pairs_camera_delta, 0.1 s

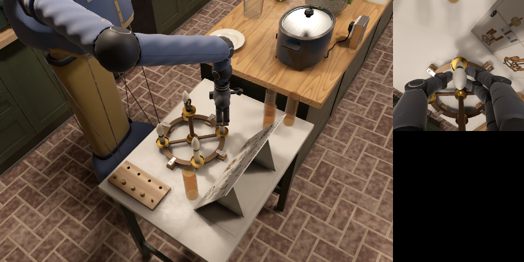R 107 -59 1505, 4 64 77, 6 77 -64, 21, tips 0 -22 176, 15 23 178, -15 20 178. Base. Camera 1255, -7 -64 -77

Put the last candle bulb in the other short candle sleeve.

position x=+1 y=+1 z=+1 rotation rx=+1.8 ry=+16.9 rz=+20.3 grip=-15 thumb thumb_x=+0 thumb_y=+8 thumb_z=-2 index index_x=+0 index_y=-8 index_z=-2 middle middle_x=+0 middle_y=-6 middle_z=-2 | base forward=+0 left=+0 turn_left=+0.0
